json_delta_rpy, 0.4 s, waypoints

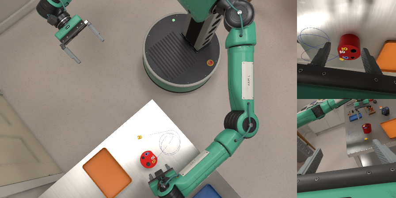R 593 4 1159, -11 95 -28, 98 6 -18, 110. L 662 529 947, -8 -35 -94, 99 -12 -4, 67. Camera 651 441 2121, -12 -16 -98, -79 61 0

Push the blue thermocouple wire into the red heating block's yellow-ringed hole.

{"right": {"position": {"x": 0.0, "y": -0.2, "z": 0.0}}, "left": {"position": {"x": 4.2, "y": 30.7, "z": 54.4}, "rotation": {"roll": -1.0, "pitch": -1.1, "yaw": 0.0}, "grip": 0.73}}
